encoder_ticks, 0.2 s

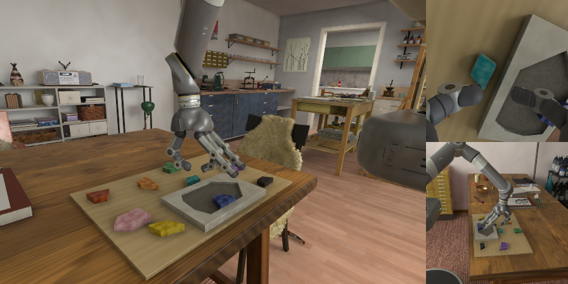R joints -60 56 -52 104 33 67 120, 532 179 819, -13 -6 -99, -89 -43 14, 33, tips 0 -29 158, 30 122 159, 0 27 161, -30 122 159. Torso joints 736. Camera 42 543 1070, 73 -63 -27, -64 -77 4
1366,2690,1454,3227,2418,2811,3413,33,0,-29,158,30,122,159,0,27,161,-30,122,159,736

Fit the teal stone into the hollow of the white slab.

1384,2733,1432,3196,2459,2863,3542,32,0,-29,158,30,125,156,0,27,160,-30,125,156,737
